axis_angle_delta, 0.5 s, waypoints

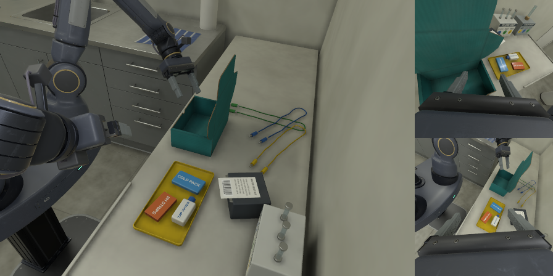R 400 -72 364, -18 71 -68, 83 48 28, 110. L 384 395 205, 64 -43 -63, -42 -89 18, 74. Base. Camera 714 -368 720, -23 72 -66, 93 36 6

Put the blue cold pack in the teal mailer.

right position: 0.0 0.0 0.0; rotation: 0.67 -0.61 0.42 0.1
left position: 4.9 -14.6 -6.5; rotation: 0.34 0.81 0.48 13.4; gripper: 7.4
